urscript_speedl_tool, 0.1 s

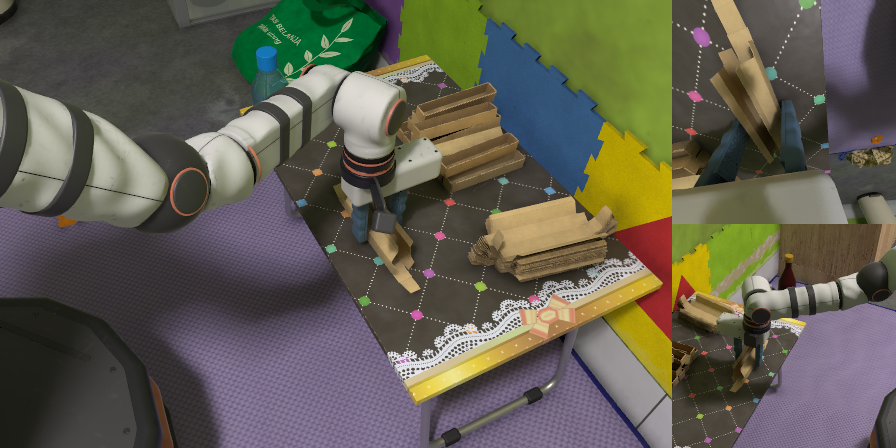R 33 634 548, -2 100 -1, -89 -2 -46, 45. Camera 959, -1 75 66, 100 1 0

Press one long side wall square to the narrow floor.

speedl(in_tool([0.002, -0.017, -0.003, 0.00, 0.00, 0.00]), a=5)
rq_move(185)
